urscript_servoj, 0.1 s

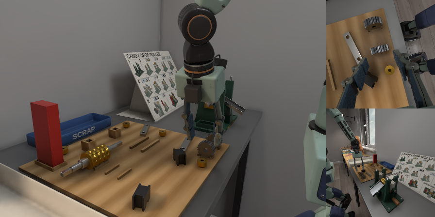R joints -48 17 -31 138 -18 36 123, 326 10 85, -1 -34 -94, -100 1 1, 58. Torso joints 326. Base. Camera 150 548 312, 47 -84 -28, -87 -49 3
servoj([-0.8428, 0.2891, -0.5457, 2.4034, -0.3077, 0.6279, 2.1495])
rq_move(147)
set_torso([0.326])
set_base([0.000, 0.000, 0.0000])

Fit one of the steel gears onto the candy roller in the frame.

servoj([-0.8088, 0.3609, -0.5414, 2.4266, -0.2985, 0.5243, 2.1397])
